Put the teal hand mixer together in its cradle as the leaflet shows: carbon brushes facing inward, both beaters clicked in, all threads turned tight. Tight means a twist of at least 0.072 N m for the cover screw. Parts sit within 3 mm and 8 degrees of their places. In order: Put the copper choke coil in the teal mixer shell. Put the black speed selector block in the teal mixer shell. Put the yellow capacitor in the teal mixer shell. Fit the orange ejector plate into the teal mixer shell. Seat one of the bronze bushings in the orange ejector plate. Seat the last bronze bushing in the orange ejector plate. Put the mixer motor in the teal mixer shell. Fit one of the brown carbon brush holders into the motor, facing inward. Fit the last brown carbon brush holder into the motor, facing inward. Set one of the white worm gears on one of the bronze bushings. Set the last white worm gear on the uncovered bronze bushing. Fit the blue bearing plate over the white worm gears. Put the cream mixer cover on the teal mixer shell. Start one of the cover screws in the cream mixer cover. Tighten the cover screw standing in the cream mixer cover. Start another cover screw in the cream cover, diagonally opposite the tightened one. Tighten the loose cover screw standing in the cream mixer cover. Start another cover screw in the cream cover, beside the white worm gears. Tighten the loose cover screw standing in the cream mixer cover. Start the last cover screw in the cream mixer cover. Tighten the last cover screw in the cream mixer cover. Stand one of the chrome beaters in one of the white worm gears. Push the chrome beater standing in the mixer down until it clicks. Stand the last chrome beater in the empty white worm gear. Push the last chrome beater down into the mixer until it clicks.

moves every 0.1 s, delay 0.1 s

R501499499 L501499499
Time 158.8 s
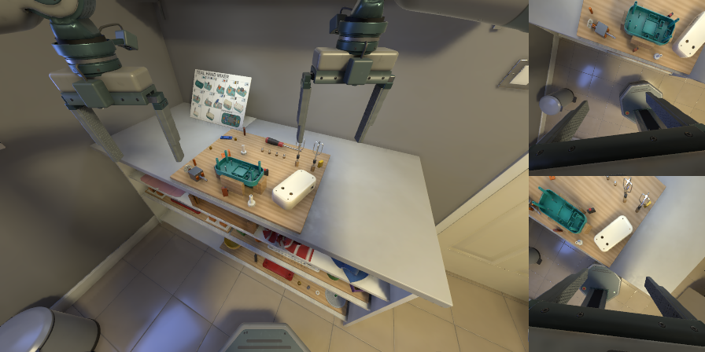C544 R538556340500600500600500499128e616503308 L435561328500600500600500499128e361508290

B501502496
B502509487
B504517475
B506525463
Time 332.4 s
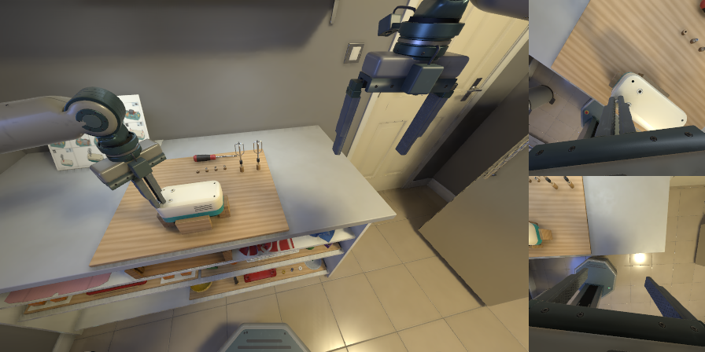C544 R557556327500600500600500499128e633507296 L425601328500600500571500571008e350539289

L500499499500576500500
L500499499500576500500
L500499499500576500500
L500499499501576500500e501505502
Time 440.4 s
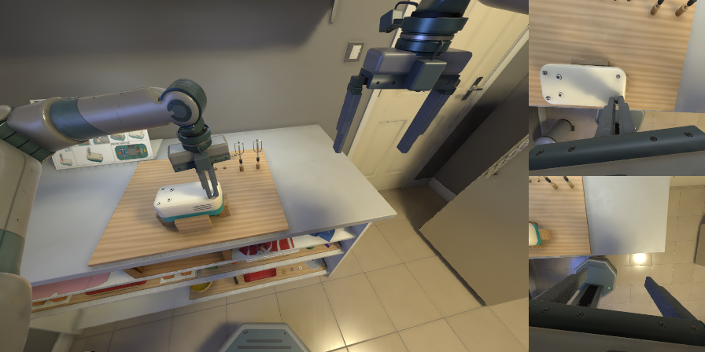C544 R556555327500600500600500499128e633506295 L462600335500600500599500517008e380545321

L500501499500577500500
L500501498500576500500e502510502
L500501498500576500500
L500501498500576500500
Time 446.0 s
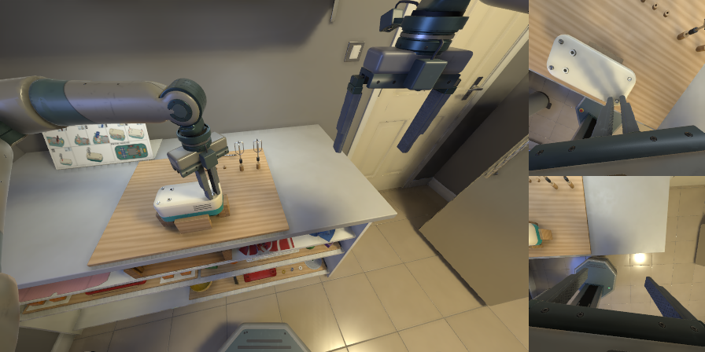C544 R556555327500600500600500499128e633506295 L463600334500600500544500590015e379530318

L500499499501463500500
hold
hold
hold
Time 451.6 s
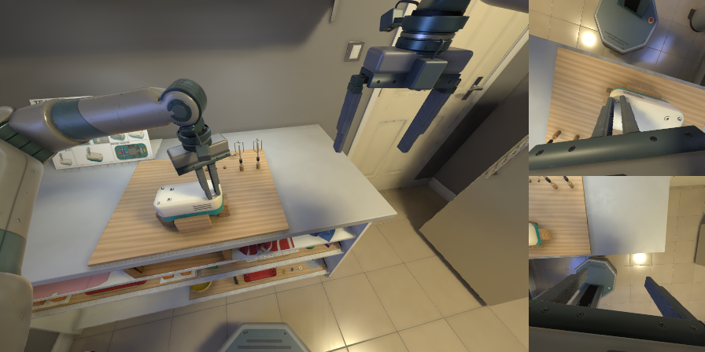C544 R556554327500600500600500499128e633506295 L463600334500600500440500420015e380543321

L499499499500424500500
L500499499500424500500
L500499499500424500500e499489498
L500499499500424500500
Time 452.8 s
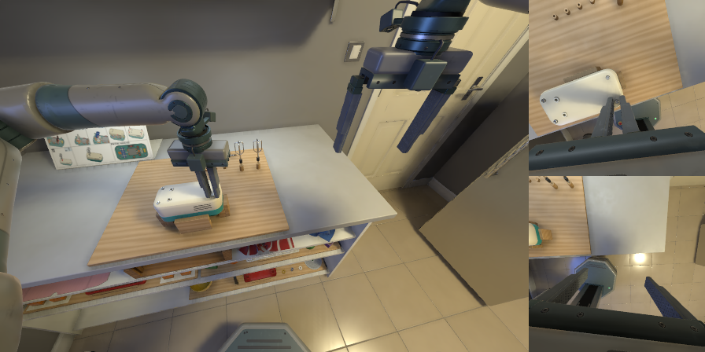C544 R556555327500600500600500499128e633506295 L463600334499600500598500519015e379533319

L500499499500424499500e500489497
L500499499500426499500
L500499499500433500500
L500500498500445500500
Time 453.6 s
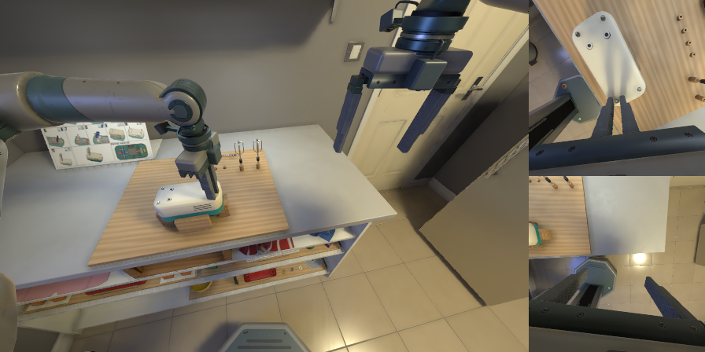C544 R556555327500600500600500499128e633506295 L463600334500600500515500599015e379528318

hold
hold
L499499499500509500485
L499499499500521500500
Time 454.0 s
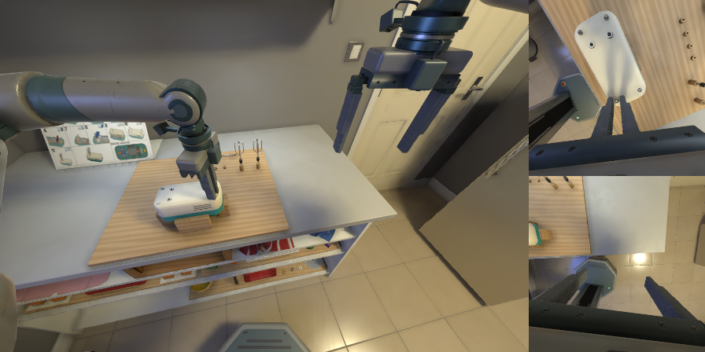C544 R556555327500600500600500499128e633506295 L463600334500600500515500599008e379528318

L499500499500540500500
L499500499500556500500e500508502
L499500499500567500500
L500500499500573500500
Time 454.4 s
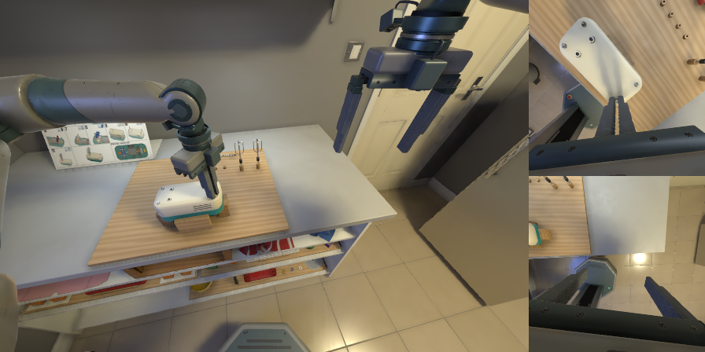C544 R556554327500600500600500499128e633506295 L463599334500600500555500583008e379531318

L500500499500575500500
L500500499501576500500e500511503
L500500499501576500500
L500500499501576500500
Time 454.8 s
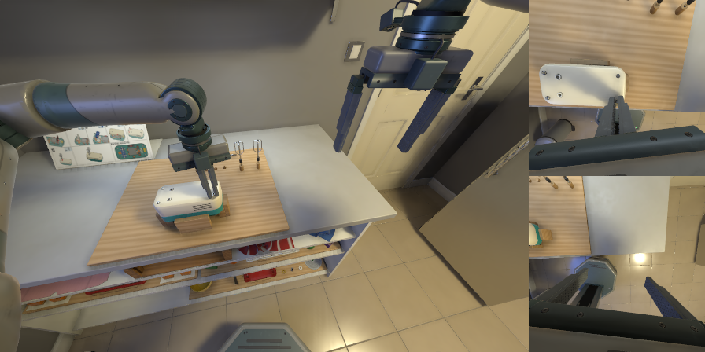C544 R556554327500600500600500499128e633506295 L463600334500600500600500506008e379534319

L500500499500576500500
L500500499500576500500
L500500499500576500500e500509502
L500500499500576500500
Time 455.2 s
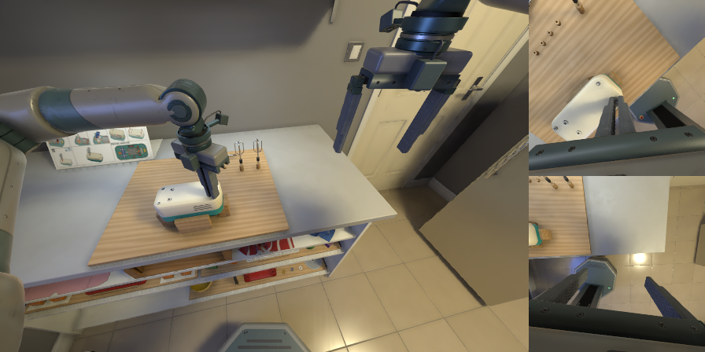C544 R556555327500600500600500499128e633506295 L463600334500600500571500430008e379538320

L500500499500576500500
L500500499500575500500
L500500499500575500500
L500500499500576500500
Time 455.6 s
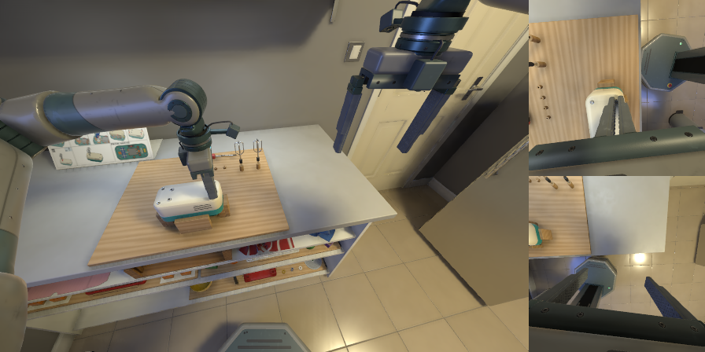C544 R556555327500600500600500499128e633506295 L463600334500600500506500400008e380541321

L500500499500576500500e500511502
L500500499500576499500
L500500499500576499500
L500500499500576499500e500510501
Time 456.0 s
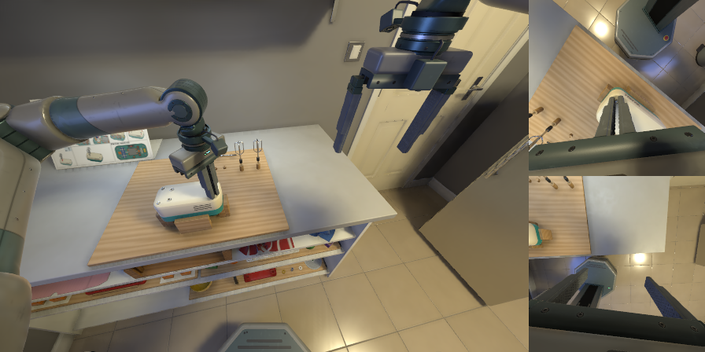C544 R556555327500600500600500499128e633506295 L463600334500600500423500436008e380544321

L500500499500576500500
L500500499501576500500
L500500499501576500500
L500500499500576500500
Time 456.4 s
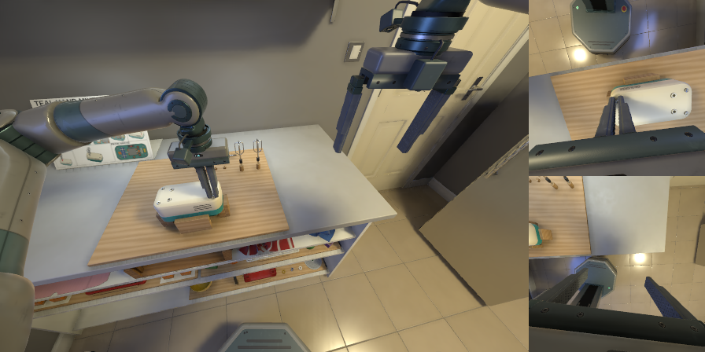C544 R556555327500600500600500499128e633506295 L463600335500600500400500504007e380547322

L500500499500576500500e500508501
L500500498500574500500
L500500498500566500500
L499500499500555500500
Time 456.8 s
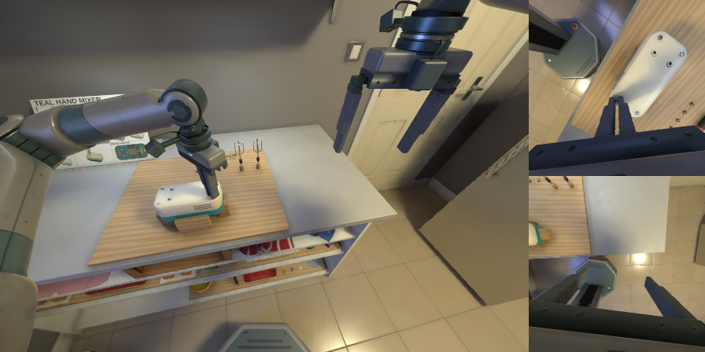C544 R556554327500600500600500499128e633506295 L463600334500600500443500582007e381549322

L499500499500537500500
hold
hold
hold
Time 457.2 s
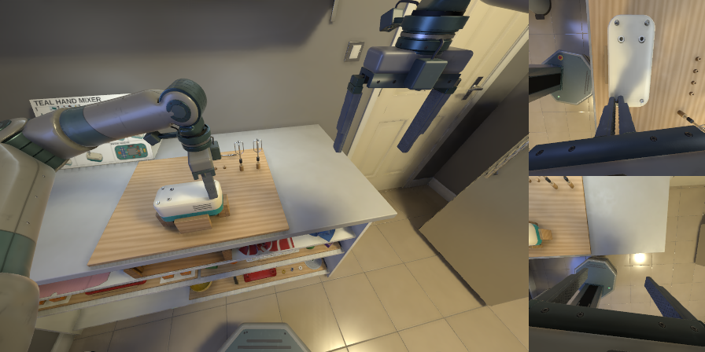C544 R556554327500600500600500499128e632506295 L463600334500600500470500596007e381551322

hold
hold
L499500499500491500510
L499499499500479500507
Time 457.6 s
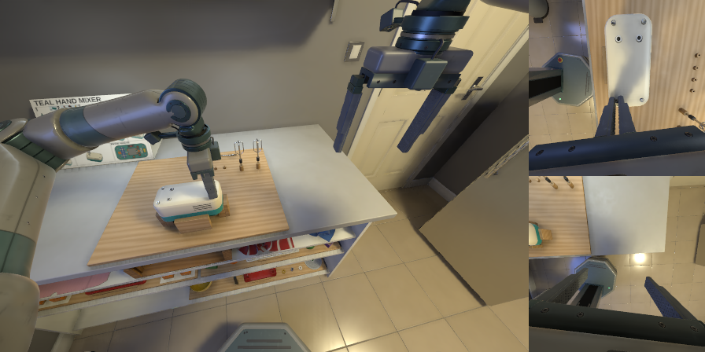C544 R556554327500600500600500499128e632506295 L463600334500600500471500596007e381551322

L500500499500460500500
L500499499500444500500e498493499
L500499498500433500500
L500499498500427500500
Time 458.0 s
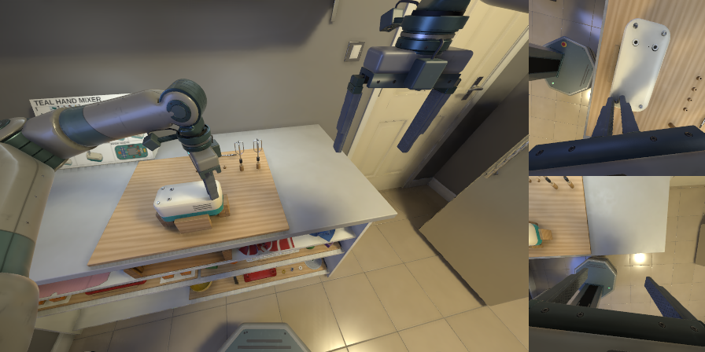C544 R556554327500600500600500499128e633506295 L462600334500600500426500567014e380549322

L500499499500425500500
L500499499500424500500e499492499
L500499499500424500500
L500499499500424500500
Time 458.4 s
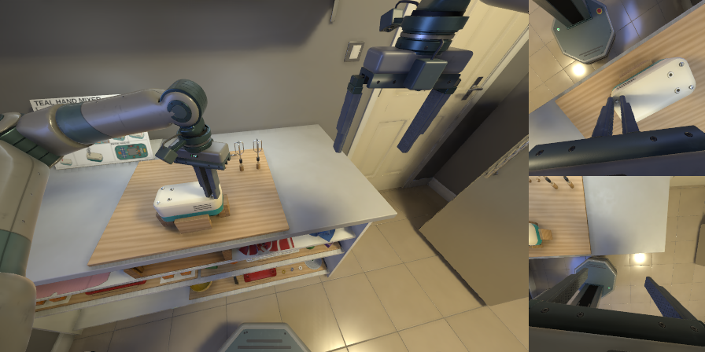C544 R556555327500600500600500499128e633506295 L463600334500600500400500491014e380546322

L500499499500425500500e498490498
L500499499500425500500
L499499499500424500500
L500499499500424500500
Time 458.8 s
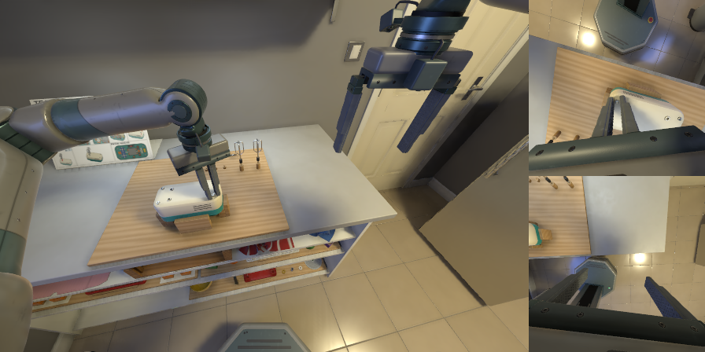C544 R556554327500600500600500499128e633506295 L463600334500600500432500427014e380543321

L499499499500424500500
L499499499500424500500e500489498
L500499499500424500500
L500499499500424500500
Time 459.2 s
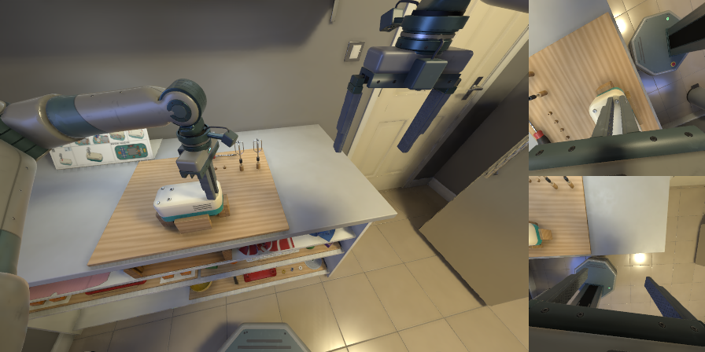C544 R556554327500600500600500499128e633506295 L463600334500600500520500402014e379540320

L500499498500424500500
L500499499500424500500
L500499499500424500500e499489498
L500499499500424500500
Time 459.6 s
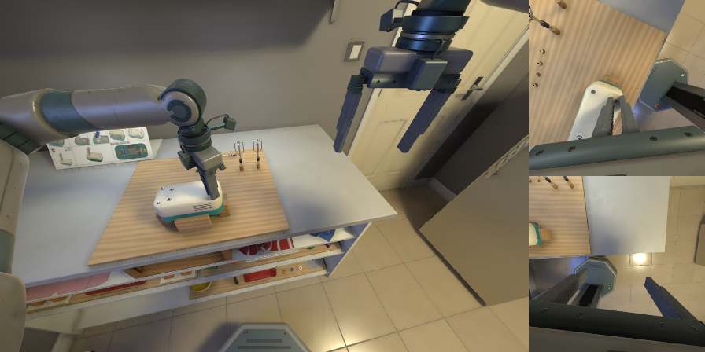C544 R556554327500600500600500499128e633506295 L463600334500600500586500449014e379537320

L500499499500425500500
L500499499500425500500
L499499499500424500500e501489498
L499499499500424500500
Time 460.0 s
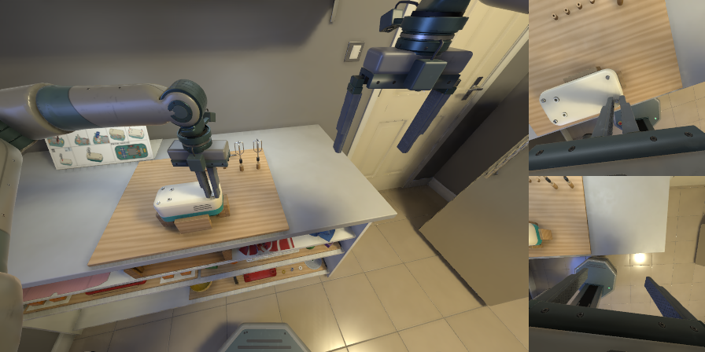C544 R556555327500600500600500499128e633506295 L463600334500600500596500529014e379533319

L500499499500424499500
L500499499500426500500
L500499499500433500500
L500500498500445500500e501491498
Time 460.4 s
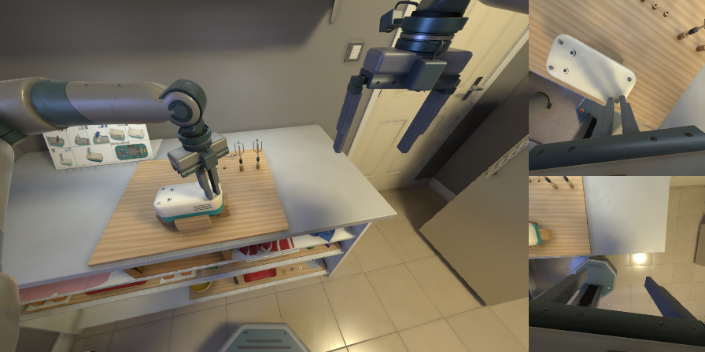C544 R556555327500600500600500499128e633506295 L463600335500600500552500585014e379530318

L500499499500463500500
hold
L500499499
hold
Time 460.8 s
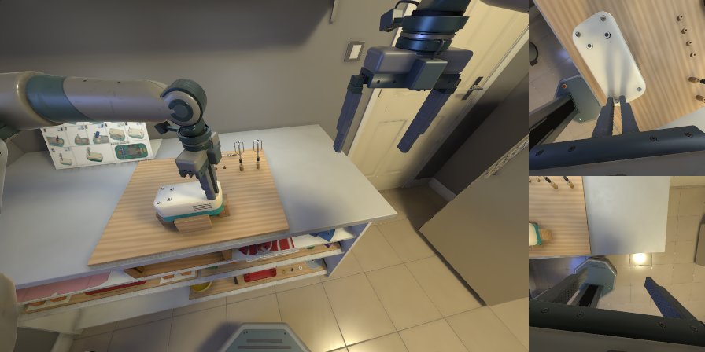C544 R556554327500600500600500499128e633506295 L463600334500600500515501599014e380528318

hold
hold
L500499499501509500486
L499499499501521500500
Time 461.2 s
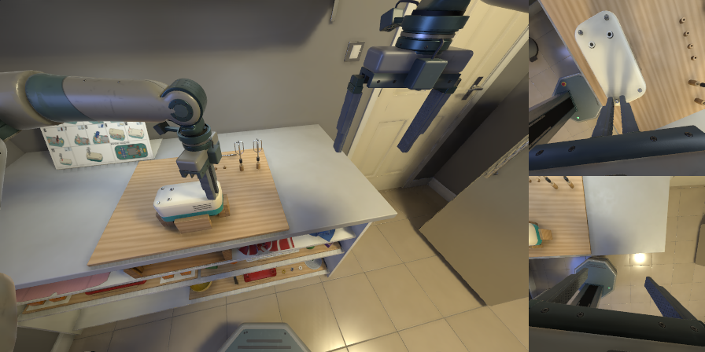C544 R556554327500600500600500499128e633506295 L463600334500600500515500599008e380528318

L499499499500540500500
L499499499500556500500
L499500499500567500500
L500500499500573500500e499511503
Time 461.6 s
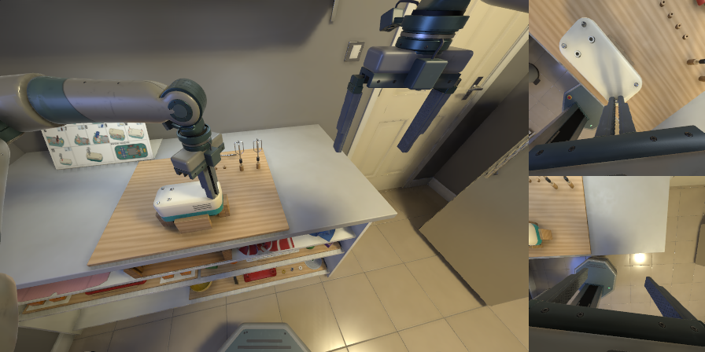C544 R556554327500600500600500499128e632506295 L463599334500600500563500578008e379531318

L500500499500575500500
L500500499500576500500
L500500499500576500500
L500499499500576500500
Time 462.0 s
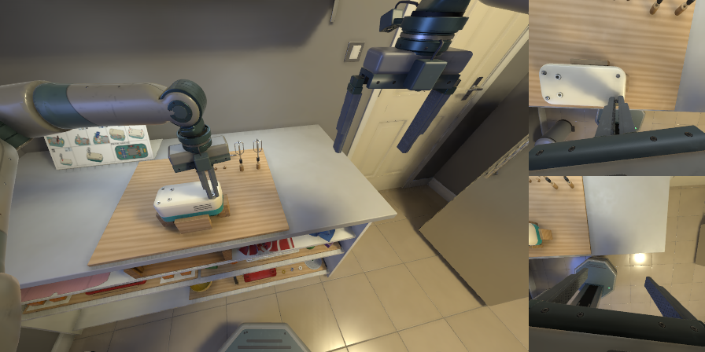C544 R556555327500600500600500499128e633506295 L463600334500600500600500506008e379535319

L500499499500576500500e500509502
L500500499500576500500
L500500499500575500500
L500499499500575500500
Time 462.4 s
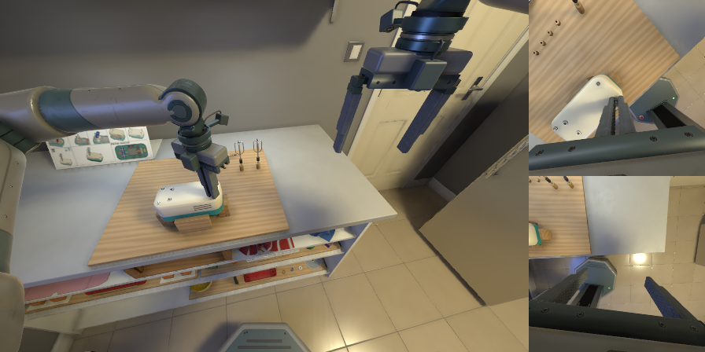C544 R556554327500600500600500499128e633506295 L463600334500600500571500430008e379538320

L500499499500576500500
L500499499500576500500e500509502
L500499499500576500500
L500499499500576500500
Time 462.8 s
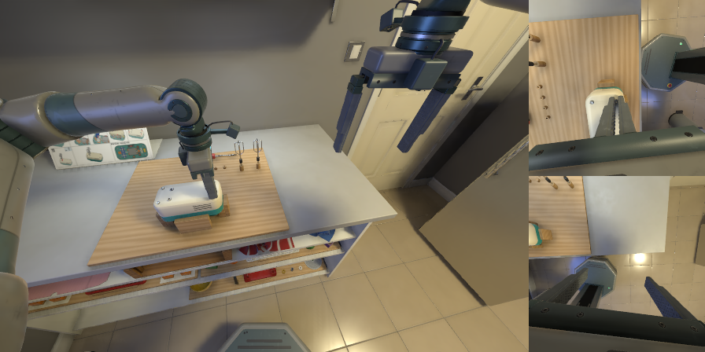C544 R556554327500600500600500499128e633506295 L463600334500600500496500400008e380541321

L500499499500576499500
L500499499500576499500
L500499499500576499500e500510501
L500499498501576500500
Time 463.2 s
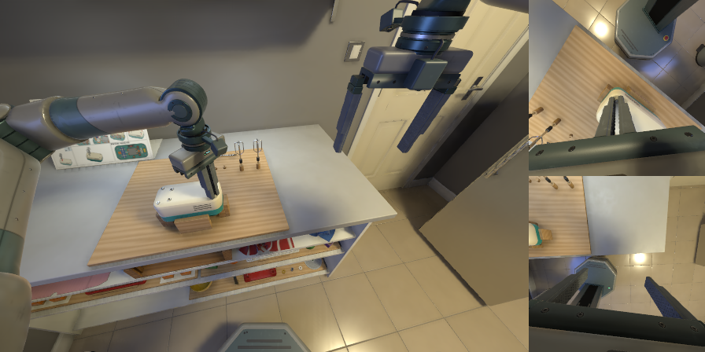C544 R556554327500600500600500499128e633506295 L463600334500600500430500429008e380544321

L500499498501576500500
L500499499500576500500
L500499499500576500500e502509502
L500499499500575500500
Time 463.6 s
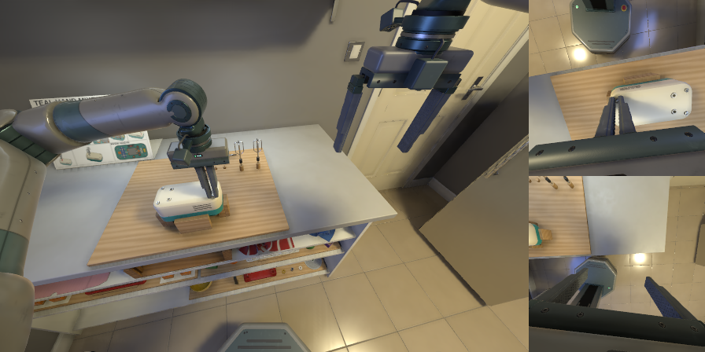C544 R556554327500600500600500499128e633506295 L463600334500600500400500505008e380547322

L500499498500575500500
L500499498500574500500
L500499499500567500500
L499499499500556500500e502507501
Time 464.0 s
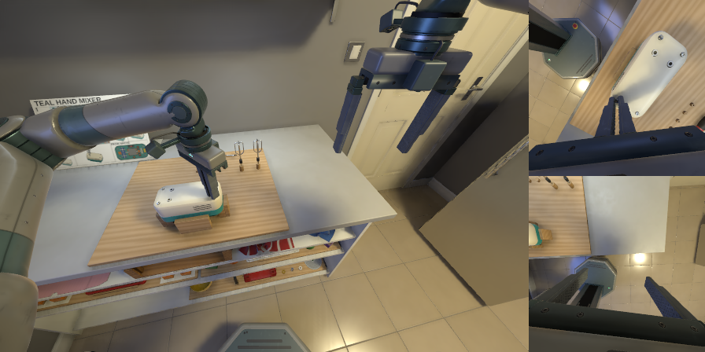C544 R556555327500600500600500499128e633506295 L463600334500600500435500576008e381550322

L499499499500537500500
hold
hold
hold
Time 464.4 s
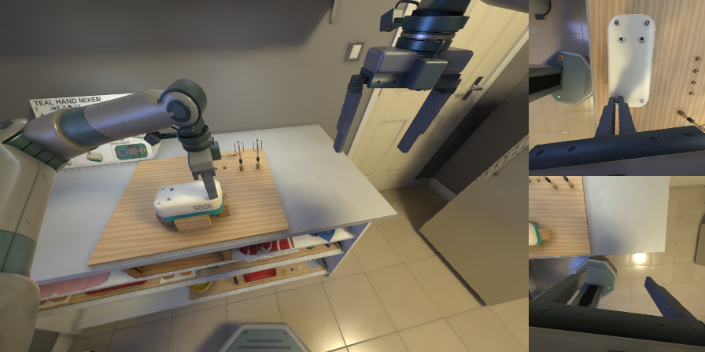C544 R556554327500600500600500499128e632506295 L463600334500600500470500596008e381551322

hold
hold
L500499499500492500510
L500499499500481500507
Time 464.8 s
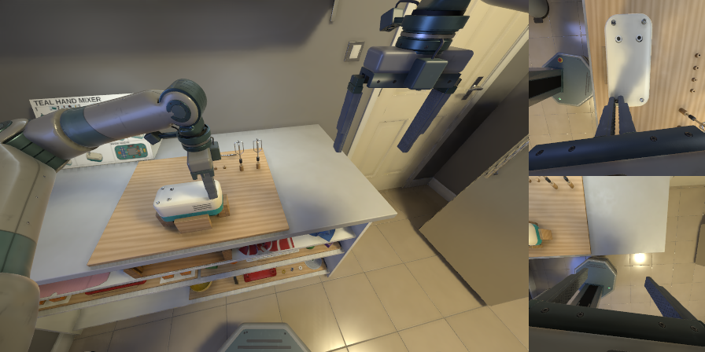C544 R556554327500600500600500499128e632506295 L463600334500600500470500595008e381551322

L500499499500464500500
L499499498500449500500e499494499
L499499498500439500500
L499499499500434500500
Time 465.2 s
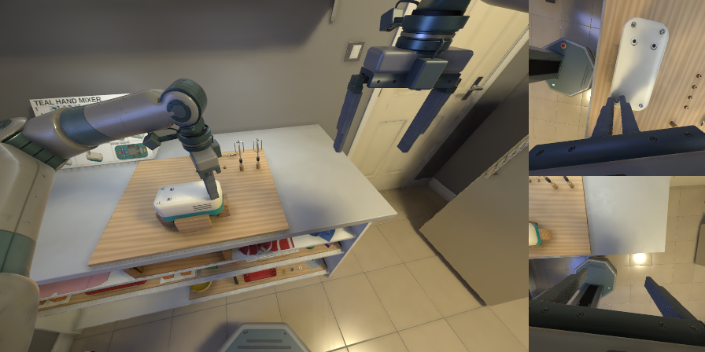C544 R556554327500600500600500499128e633506295 L462600334500600500429500571015e380549322

L500499499500433500500e499491499
L500499499500432500500
L500499499500432500500
L500499499500432500500
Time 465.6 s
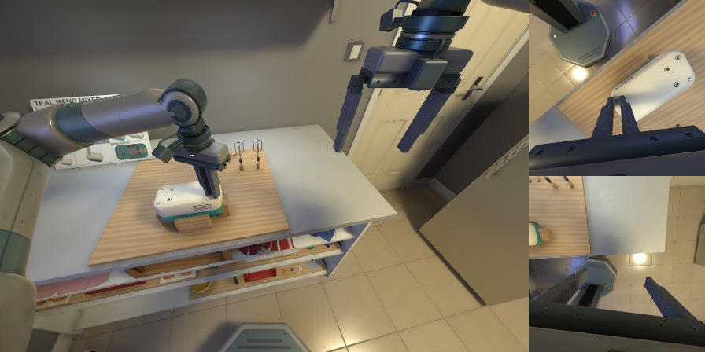C544 R556555327500600500600500499128e633506295 L463600334500600500400500504015e380547322

L500499499500431500500
L500499499500431500500e498490498
L500499499500431500500
L499499499500432500500
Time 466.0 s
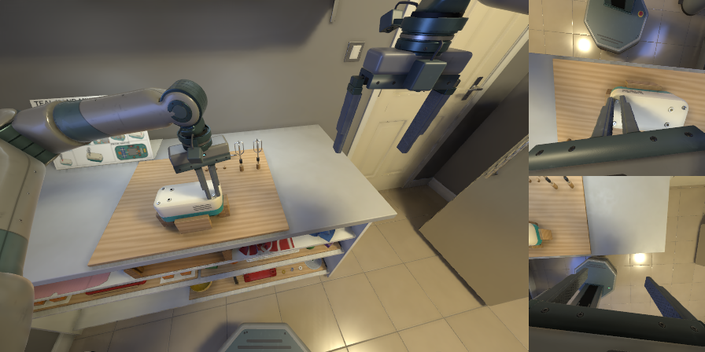C544 R556555327500600500600500499128e633506295 L463600334500600500425500434015e380544321

L500499499500432500500
L499499499500432500500
L500499499500431500500
L500499499500431500500e501491499
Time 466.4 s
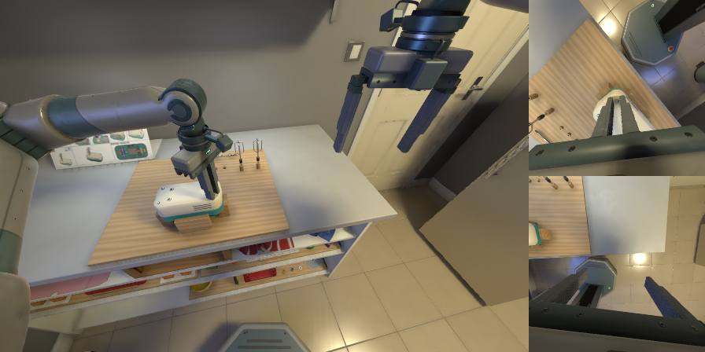C544 R556554327500600500600500499128e633506295 L463600334500600500481500402015e379541321

L500499498500431500500
L500499498500433500500
L499500498500440500500
L500499499500450500500
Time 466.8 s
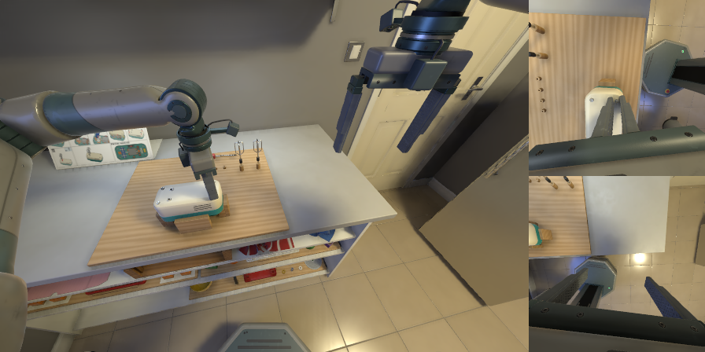C544 R556555327500600500600500499128e633506295 L463600334500600500560500420015e379539320

L500500499500467500500
L500499499
hold
hold
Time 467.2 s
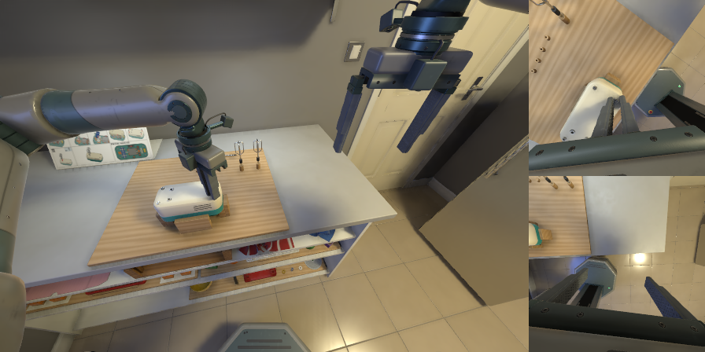C544 R556555327500600500600500499128e633506295 L463600334500600500580500440015e379538320

hold
hold
L499499499500508500485
L499500499500519500500e500501500
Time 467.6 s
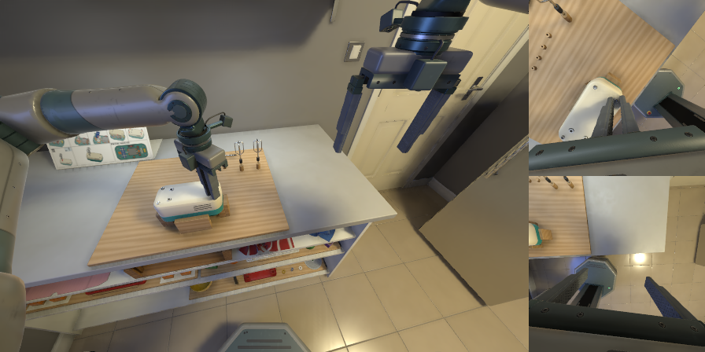C544 R556555327500600500600500499128e633506295 L463600334500600500579500439010e379538320

L500500499500536500500
L500500499500551500500
L500500499500561500500
L500500499500566500500
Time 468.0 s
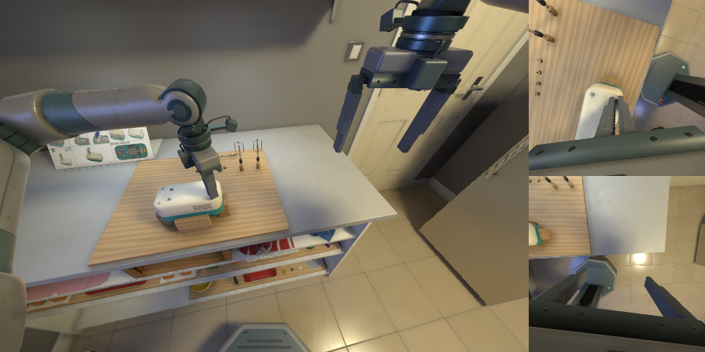C544 R556554327500600500600500499128e633506295 L463600334500600500533500406008e379539320

L500500499500567500500e501508502
L500500499500568500500
L500500499500568500500
L500500499500569500500
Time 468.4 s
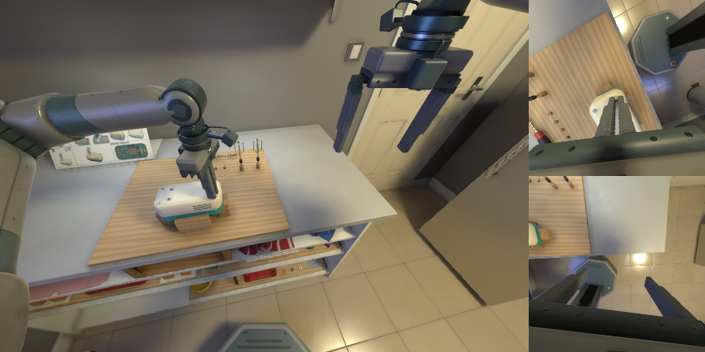C544 R556554327500600500600500499128e633506295 L463600334500600500469500405008e380542321

L500500499500569500500
L500500499500568500500e501509502
L500500499500568500500
L500500499500568500500
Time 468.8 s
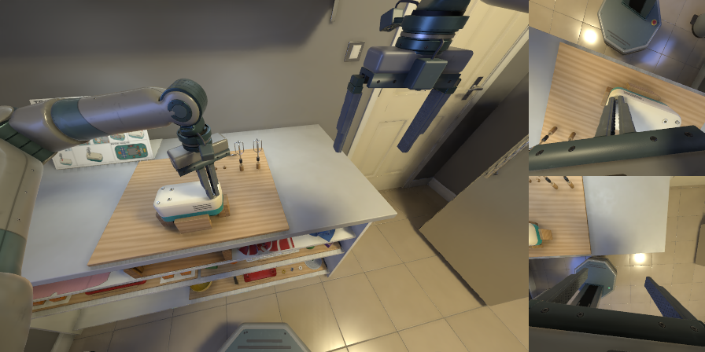C544 R556555327500600500600500499128e633506295 L463600334500600500412500452008e380545321

L500500499500569500500
L500500499500569499500
L500500499500569499500e499508500
L500500499500569500500
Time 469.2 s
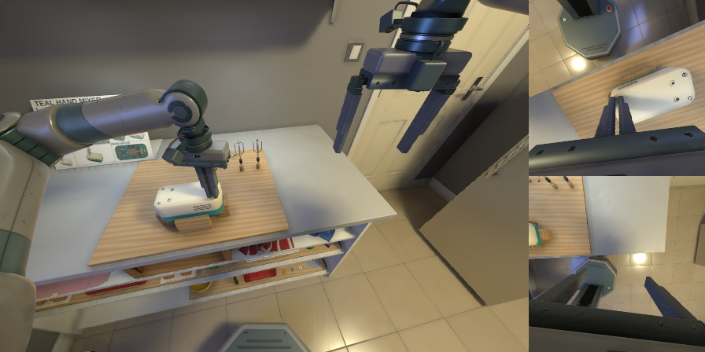C544 R556555327500600500600500499128e633506295 L463600335500600500406500534008e380548322

L500500498500569500500
L499500498500568500500
L499500499500560500500
L500499499500550500500
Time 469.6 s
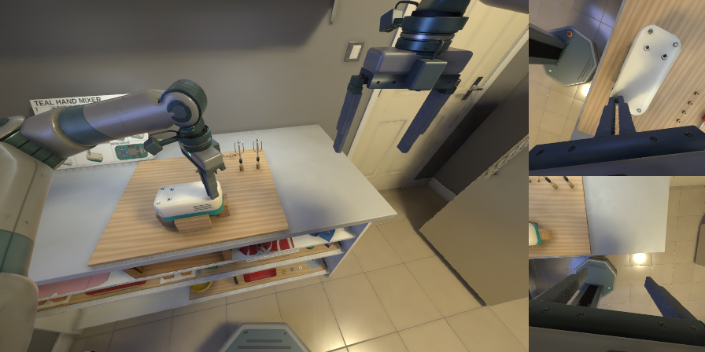C544 R556555327500600500600500499128e633506295 L462600334500600500451500587008e380550322

L500499499500533500500
L500499499500519500500
hold
hold
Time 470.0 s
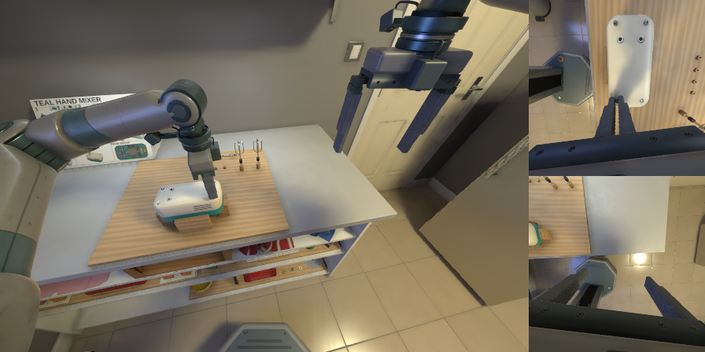C544 R556555327500600500600500499128e633506295 L462600334500600500471500596007e381551322

hold
hold
L500499499500500500510
L500499499500500500508
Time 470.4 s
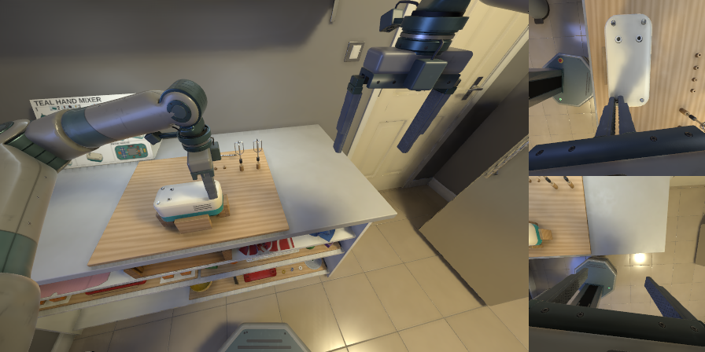C544 R556555327500600500600500499128e633506295 L463600334500600500472500596017e381551322

L500498499
L500491500500499500500
L501482503500496500500
L503477516500488500500e505483503
